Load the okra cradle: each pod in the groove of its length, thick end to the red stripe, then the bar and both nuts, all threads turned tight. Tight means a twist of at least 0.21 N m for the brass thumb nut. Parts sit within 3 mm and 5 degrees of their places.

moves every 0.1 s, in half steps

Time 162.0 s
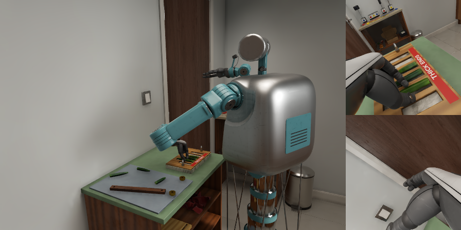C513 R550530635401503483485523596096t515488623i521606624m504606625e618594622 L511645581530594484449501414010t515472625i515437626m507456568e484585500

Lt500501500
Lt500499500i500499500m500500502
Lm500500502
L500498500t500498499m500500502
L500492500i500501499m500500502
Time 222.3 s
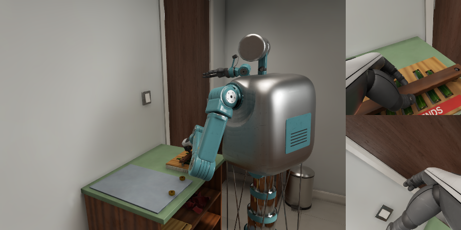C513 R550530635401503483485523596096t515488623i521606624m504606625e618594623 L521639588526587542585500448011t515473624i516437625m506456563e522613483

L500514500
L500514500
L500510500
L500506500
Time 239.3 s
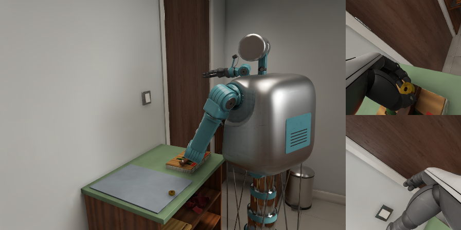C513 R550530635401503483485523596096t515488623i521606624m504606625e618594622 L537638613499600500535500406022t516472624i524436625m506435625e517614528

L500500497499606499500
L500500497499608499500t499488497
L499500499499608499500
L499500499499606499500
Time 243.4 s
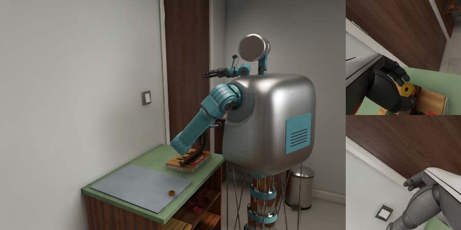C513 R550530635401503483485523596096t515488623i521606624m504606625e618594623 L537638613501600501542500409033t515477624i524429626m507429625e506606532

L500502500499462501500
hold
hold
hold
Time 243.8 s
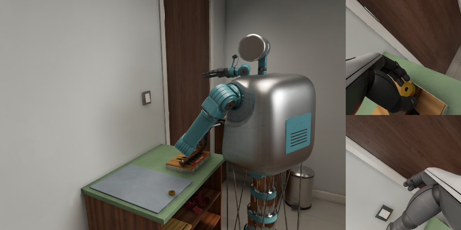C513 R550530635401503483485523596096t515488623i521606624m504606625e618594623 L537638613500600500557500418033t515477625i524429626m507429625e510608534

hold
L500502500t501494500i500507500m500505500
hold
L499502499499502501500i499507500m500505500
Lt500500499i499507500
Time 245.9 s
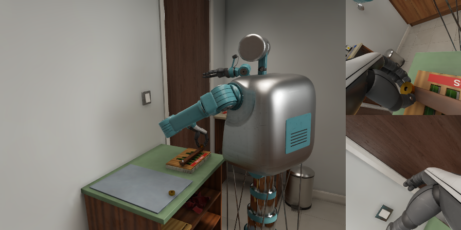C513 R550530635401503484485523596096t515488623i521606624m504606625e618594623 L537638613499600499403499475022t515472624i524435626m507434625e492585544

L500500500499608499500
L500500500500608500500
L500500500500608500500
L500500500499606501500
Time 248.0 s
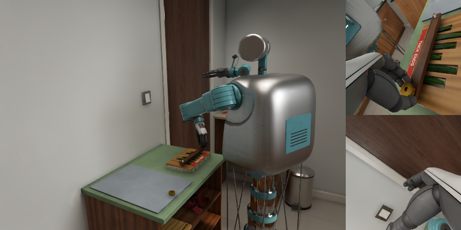C513 R550530635401503483485523596096t515488623i521606624m504606625e618594623 L537638613500600499461501592029t515476624i524433626m507431625e517574573

L499500499501406501500t500501500i500497500
L499500499501394501500t500501500i500497500
L500500500501390499500e423524427
L500500500501390499500
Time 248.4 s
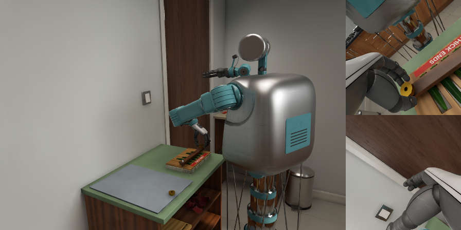C513 R550530635401503483485523596096t515488623i521606624m504606625e618594622 L537638613499600500408499539033t515477624i524429626m507430625e503578562

L500500500501390499500
L500502500501390499500
L500500500501392499500e446510414
L501500499501394499500
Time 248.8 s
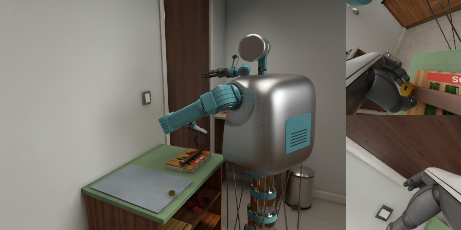C513 R550530635401503483485523596096t515488623i521606624m504606625e618594623 L537638613499600499404498471033t515477624i524429626m507430625e490581544

L503500497501396499500e478522427
L504500499501396499500e510562430
L503500500501392499500e534580443
L499500501501388499500
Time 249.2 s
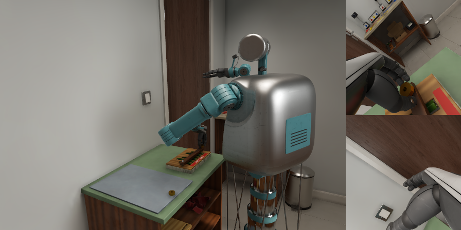C513 R550530635401503483485523596096t515488623i521606624m504606625e618594623 L537638613500600499450499413033t515477624i524429626m507430625e491591530

L497498503501388501500
L499500501501390501500
L500500500501392501500
L501500499500408500500
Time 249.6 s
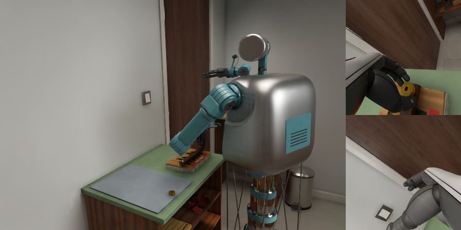C513 R550530635401503483485523596096t515488623i521606624m504606625e618594623 L537638613500600500535500406033t515477624i524429626m507430625e503604530

L500500500499430501500
L500502500499460501500
hold
L501502499499498501500
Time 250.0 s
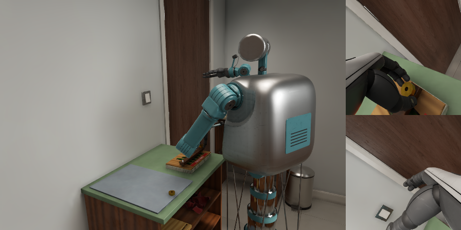C513 R550530635401503483485523596096t515488623i521606624m504606625e618594623 L537638613500600500557500418033t515477624i524429626m507430625e511608534

hold
L500500500
Lt500494500i499506500m500505500
L499500501
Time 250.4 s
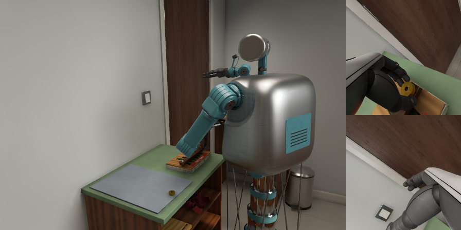C513 R550530635401503483485523596096t515488623i521606624m504606625e618594623 L537638613500600500557500418031t515476624i524430626m507431626e511608534

L500502503500502500500i500506500m500506500
Lt500500499i500504500m500506500
L500500500500504500500t500496499i500502499m500501499
L500500500500504500500t501491498i499503499m500502498
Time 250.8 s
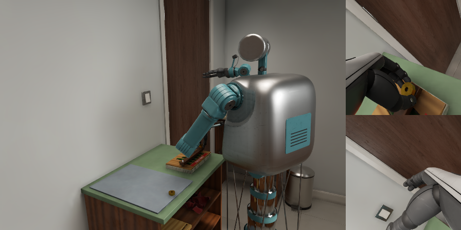C513 R550530635401503483485523596096t515488623i521606624m504606625e618594622 L537638614500600500556500417025t515475624i524435626m507435626e511608534

L501500499500506500500t501486497i499505498m499504498
L500500500500510500500t501486497m499505498
L500500500500522500500i499506498
L500500500500538500500t501488497
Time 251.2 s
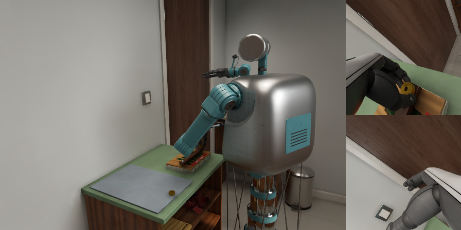C513 R550530635401503483485523596096t515488623i521606624m504606625e618594622 L537638613500600499545500411023t515473624i524435625m506435625e509607533

L500500500500560500500
L500500500500584500500
L500500500499600499500
L500500500499606499500
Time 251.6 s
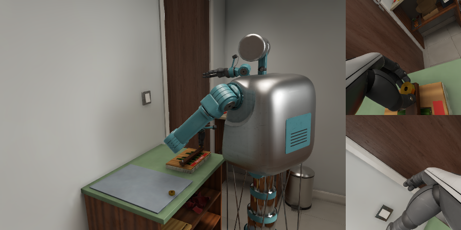C513 R550530635401503483485523596096t515488623i521606624m504606625e618594623 L537638613499600499484499401023t515473624i523435625m506435625e497600528

L500500500499606499500
L500500500499606499500
L500500500499606499500
L500500500499606499500
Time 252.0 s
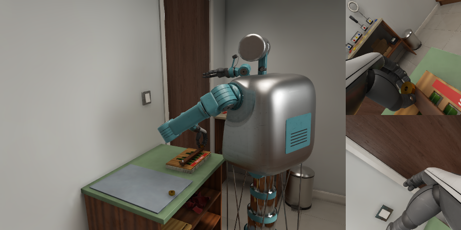C513 R550530635401503484485523596096t515488623i521606624m504606625e618594623 L537638613499600499420499440023t516472624i523434625m506435625e490588534

L500500500499608499500
L500500500499608499500
L501500499500608500500t499489497i499508498
L501500499500608500500
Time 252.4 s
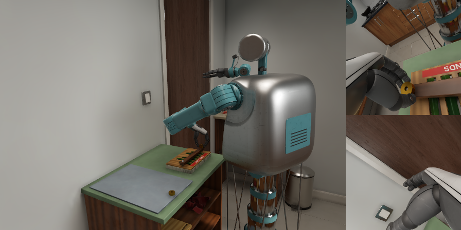C513 R550530635401503484485523596096t515488623i521606624m504606625e618594622 L537638613499600500401499513023t516472624i523434625m506435625e496584550

L501500499500608500500
L500500500500608500500
L500500500499606501500
L500500500499606501500e566460564
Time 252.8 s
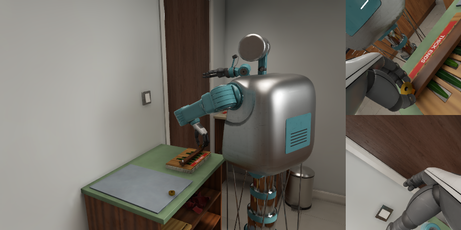C513 R550530635401503484485523596096t515488623i521606624m504606625e618594623 L537638613500600500438500579023t515473624i523435625m506435625e510578567

L500500500499598501500
L500498500500580500500e539472532
L500498500500554500500
L500500500500526500500
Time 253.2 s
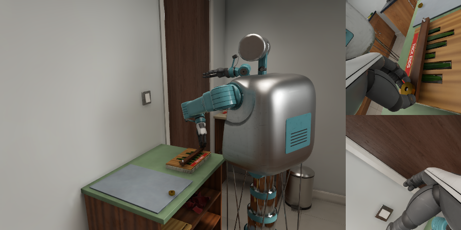C513 R550530635401503483485523596096t515488623i521606624m504606625e618594622 L537638613500600499484501599023t515473624i523435625m506435625e519572575

hold
hold
L500498500501498501500t500490498i500505499m500503499
Lt500496500i500502500m500501500
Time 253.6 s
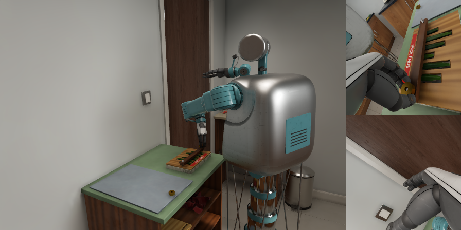C513 R550530635401503483485523596096t515488623i521606624m504606625e618594622 L537638613500600500484500599023t515473624i524435625m506435625e519572575

L500498500500494500500t500501500i500499500m500499500
L500500500500490500500t500501500m500499500
L500500500500476500500t500502500i500498500m500498500
L500500500500456500500t500502500i500498500m500498500e479502490
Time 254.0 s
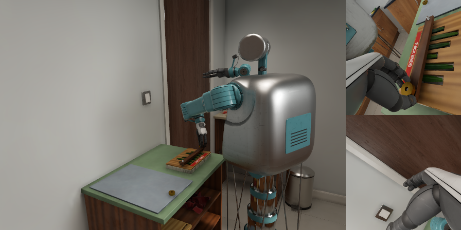C513 R550530635401503483485523596096t515488623i521606624m504606625e618594622 L537638614500600500472500596027t515475625i524433626m506433625e518573574

L500500500500428500500t500503500i500497500m500497500
L500502500500406500500t500502500i500497500
L499502499501394499500m500498500e424522440
L499500499501390499500
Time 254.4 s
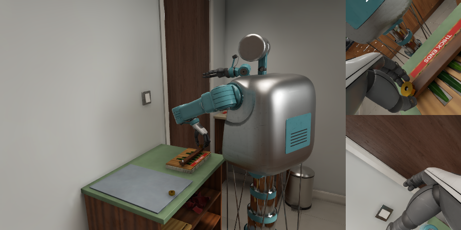C513 R550530635401503483485523596096t515488623i521606624m504606625e618594623 L537638614499600500418499557032t515477625i524430626m506430625e507576566

L500500500501390499500
L500500500501392499500
L500500500501392499500e437514411
L500500500501390499500
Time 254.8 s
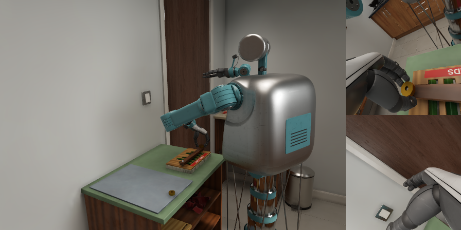C513 R550530635401503483485523596096t515488623i521606624m504606625e618594623 L537638614499600499402499481033t515477625i524429626m506430625e493580549

L501500499501392499500
L503500497501396499500e476522429
L504500499501396499500e507560432
L503500500501392499500e531580443
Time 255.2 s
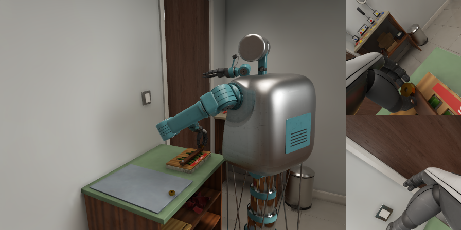C513 R550530635401503483485523596096t515488623i521606624m504606625e618594623 L537638613499600499442499418033t515477625i524429626m506430625e488586534

L499500501500390500500
L499500501501390501500
L500500503501390501500
L501500501501392501500
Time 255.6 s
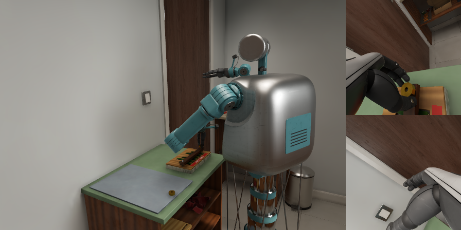C513 R550530635401503483485523596096t515488623i521606624m504606625e618594623 L537638614500600499508499400033t515477625i524429626m506430625e498600530

L500500500501408501500
L501500499501430501500
L501502499499460501500
L500502500499484501500
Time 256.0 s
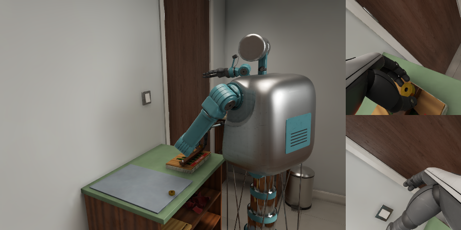C513 R550530635401503483485523596096t515488623i521606624m504606625e618594623 L537638614500600500557500418033t515477625i524429626m506430625e510607535

hold
L501500499
hold
Lt500494500i500506500m501505500
